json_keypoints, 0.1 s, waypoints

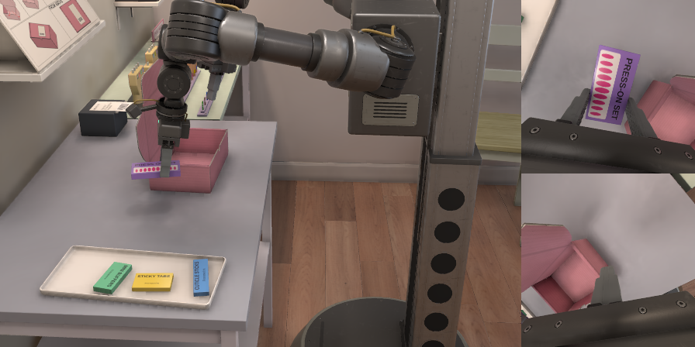R 510 -205 149, 24 17 -96, -46 -85 -26, 0. L 545 200 124, 17 4 -98, 26 -97 0, 57. Base. Camera 149 1578 798, 11 -89 -44, -99 -12 -2
{"right": {"points": [481.9, -224.6, 264.4, 514.8, -196.3, 152.1, 505.6, -213.2, 146.9]}, "left": {"points": [524.1, 195.1, 242.1, 554.8, 163.3, 124.1, 535.1, 237.5, 124.0]}, "base": [0.0, 0.0, 0.000]}

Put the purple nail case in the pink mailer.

{"right": {"points": [481.3, -224.6, 264.3, 514.6, -196.4, 152.0, 505.4, -213.4, 146.8]}, "left": {"points": [499.2, 133.0, 239.8, 520.2, 95.0, 121.9, 520.4, 169.7, 121.5]}}
